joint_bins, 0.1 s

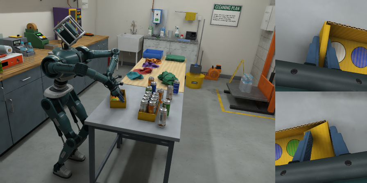R joints 102 18 -123 98 -126 44 81, 551 -12 891, 57 24 -79, 38 -92 0, 35. L joints 95 41 -126 123 -142 78 122, 454 211 853, 57 25 -78, 39 -92 -1, 9. Torso joints 378. Base. Camera 1101 -1555 1659, -25 89 -39, 95 29 7

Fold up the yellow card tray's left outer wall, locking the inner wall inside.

125 128 128 127 123 128 130 74 128 128 128 128 128 128 128 17 128 128 128 128
